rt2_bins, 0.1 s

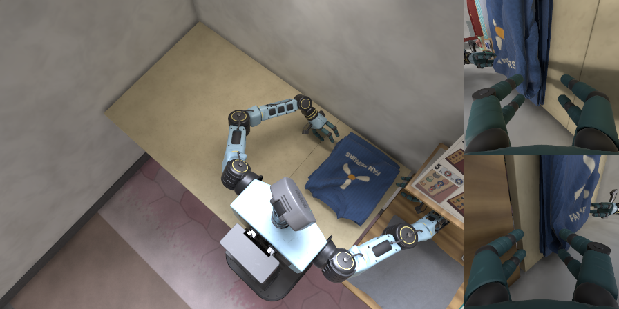R 576 -264 58, -4 79 -61, -3 61 79, 53, tips 19 -35 131, 19 34 131, -19 35 131, -19 -34 131. L 544 121 66, 4 -77 -64, -3 64 -77, 56, tips 19 36 131, 19 -36 131, -19 -36 131, -19 36 131. Base. Camera -130 -108 1700, 18 29 -94, 69 -72 -9

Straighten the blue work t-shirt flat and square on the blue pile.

0 129 129 127 128 128 127 135 128 128 128 128 128 128 128 128 128 128 128 128 128 127 127 128 128 128 127 128 128 128 128 128 128 128 128 128 128 128 128 128 128 128
